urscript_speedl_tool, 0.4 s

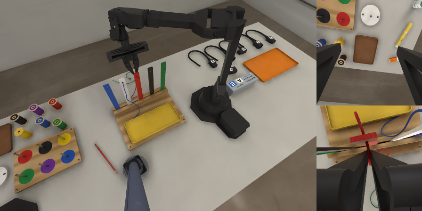R -94 444 403, 18 93 -31, -94 7 -34, 2. L -646 330 59, 0 100 -3, -83 -2 -56, 66. Camera 651, 0 87 50, 100 0 0

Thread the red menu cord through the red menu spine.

speedl(in_tool([-0.002, 0.001, 0.018, 0.08, 0.52, -0.01]), a=5) # right
rq_move(249) # right
speedl(in_tool([0.000, 0.000, 0.000, 0.00, 0.00, 0.00]), a=5) # left
rq_move(0) # left
